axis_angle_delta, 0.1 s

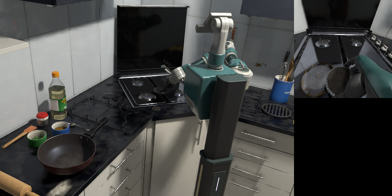R 547 57 974, 22 44 -87, 89 -45 0, 56, tips 15 -2 125, 15 94 125, 6 45 63, -10 42 56, -22 42 51. Base. Camera -1022 697 1751, 85 -29 -45, -30 -95 6

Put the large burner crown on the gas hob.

position: 2.1 0.5 -2.2; rotation: 0.02 0.02 1.00 3.5; gripper: 4.1; thumb: 0.1 1.4 0.1; index: 0.0 -1.6 0.1; middle: 0.0 0.0 0.0; ring: 0.0 0.0 0.0; little: 0.0 0.0 0.0
base: 0.0 0.0 0.0
